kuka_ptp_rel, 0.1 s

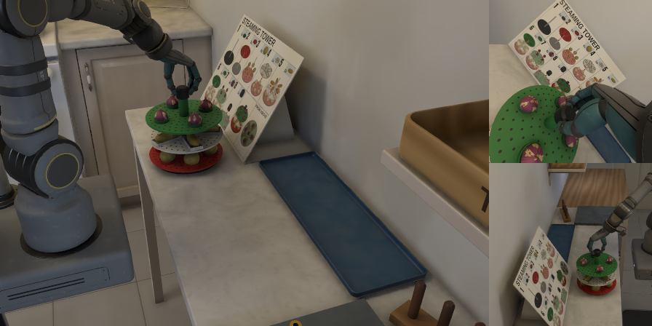R joints -34 -5 14 117 -32 42 59, 368 266 189, -1 1 -100, 99 15 -1, 24, tips 13 22 104, 19 59 105, 4 58 105. Torso joints 523. Base. Camera 145 -779 639, 29 80 -53, 94 -34 1

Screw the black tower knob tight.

PTP_REL {A1 -1.31, A2 4.53, A3 0.93, A4 -5.01, A5 -1.20, A6 9.25, A7 11.14}
GRIP(9.0)
